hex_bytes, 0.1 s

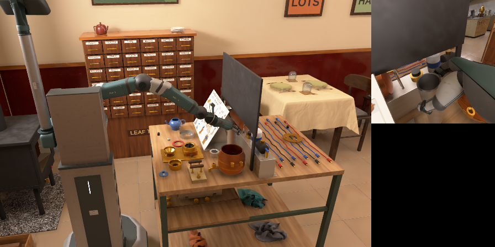R 268 793 1571, 47 69 55, 76 0 -65, 72, tips 15 3 124, 21 90 126, 4 90 125. Base. Camera 974, 0 43 90, 100 1 0

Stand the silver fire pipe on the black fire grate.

7E480C8128008008003ED800800800800800800800800800800800800
